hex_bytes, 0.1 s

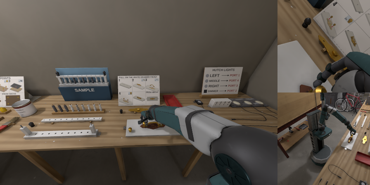R 42 546 469, 0 100 0, -27 0 96, 4, tips 4 33 125, 27 60 125, 6 44 70. Base. Head 12 31. Camera 1451, 0 52 86, 100 0 0

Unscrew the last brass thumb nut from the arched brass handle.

800800800800800800FE07E27F280181C818801800800800800800800800800
